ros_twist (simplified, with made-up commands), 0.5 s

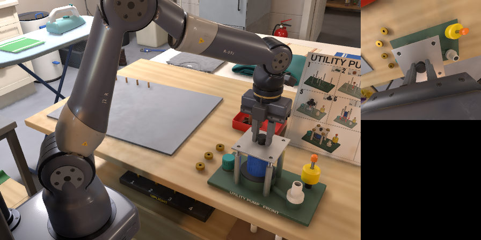R 415 -312 153, 0 0 -100, -3 -100 0, 25. Base. Camera -275 -528 651, 70 47 -53, 54 -84 -4

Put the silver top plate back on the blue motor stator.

twist: {linear: {x: -0.001, y: 0.001, z: -0.015}, angular: {x: 0.00, y: 0.00, z: 0.00}}
gripper: {position: 0.000}
cmd_vel: {linear: {x: 0.000, y: 0.000}, angular: {z: 0.000}}
